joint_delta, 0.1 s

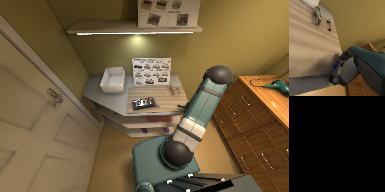R joints 46 48 124 -30 0, 398 -335 3, 0 0 -100, 69 -72 0, 14, tips 17 27 106, 17 67 107, 6 44 74. Torso joints 655. Base. Head -12 52. Camera 13 157 821, 61 -13 -78, -21 -98 0

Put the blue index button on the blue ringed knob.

R497502500501501499t501501500i500501501m500500500
